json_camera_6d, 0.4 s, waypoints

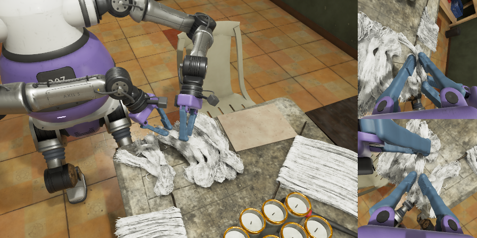R -41 31 829, 55 59 58, -52 79 -32, 5. L 19 53 809, -14 99 -1, -44 -7 -89, 5. Camera 1500, 0 -68 -73
{"right": {"position": [-0.041, 0.031, 0.829], "rotation": [0.655, 0.126, -0.745, -0.517, 0.794, -0.320], "gripper": 0.005}, "left": {"position": [0.019, 0.053, 0.809], "rotation": [0.886, 0.119, -0.448, -0.442, -0.071, -0.894], "gripper": 0.005}}

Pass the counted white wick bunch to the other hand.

{"right": {"position": [-0.041, 0.031, 0.829], "rotation": [0.655, 0.126, -0.745, -0.517, 0.794, -0.320], "gripper": 0.045}, "left": {"position": [0.019, 0.052, 0.809], "rotation": [0.886, 0.118, -0.448, -0.442, -0.071, -0.894], "gripper": 0.000}}
